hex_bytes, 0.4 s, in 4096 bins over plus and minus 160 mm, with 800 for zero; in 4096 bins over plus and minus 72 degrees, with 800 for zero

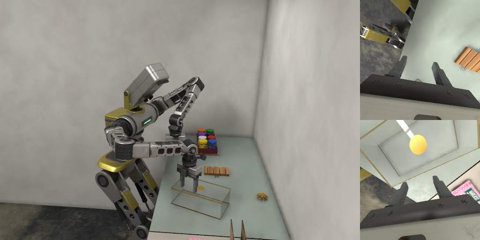R 57 804 1243, 1 100 0, 77 0 -63, 65. L -13 805 1585, 0 100 0, 99 0 11, 65. Base. Camera 938, 1 35 94, 100 -2 0

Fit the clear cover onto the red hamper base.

7E88578148008017B969578884A80080080082B67D800800800
